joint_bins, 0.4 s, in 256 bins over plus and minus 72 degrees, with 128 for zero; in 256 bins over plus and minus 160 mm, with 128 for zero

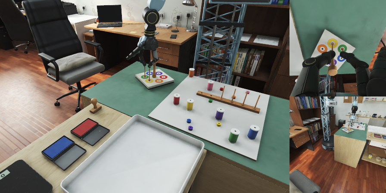R joints 28 60 -16 103 30 18 43, 527 -440 920, -3 -9 -100, -30 -95 9, 13, tips 0 -19 176, 30 124 157, 0 17 178, -30 125 157. Torso joints 758. Base. Camera 1555 -166 1390, -80 -23 -56, -26 96 -2

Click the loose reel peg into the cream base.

128 129 129 127 128 127 128 21 128 128 128 128 128 128 128 128 128 128 128 128 128 128 128 128
